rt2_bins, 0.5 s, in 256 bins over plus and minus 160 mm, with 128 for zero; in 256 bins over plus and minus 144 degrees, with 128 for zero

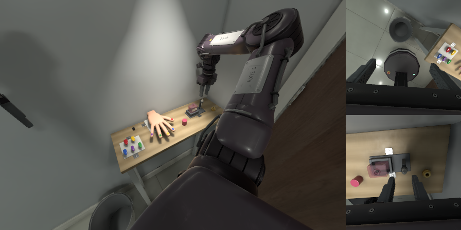R 282 -698 935, 0 0 -100, -41 -91 0, 34. L 512 19 1107, 0 0 -100, 0 -100 0, 110. Base. Head -57 41. Camera 100 -74 1310, 41 -62 -67, -83 -55 0

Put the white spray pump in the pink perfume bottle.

0 128 127 121 128 128 128 177 128 128 128 128 128 128 0 128 128 128 128 128
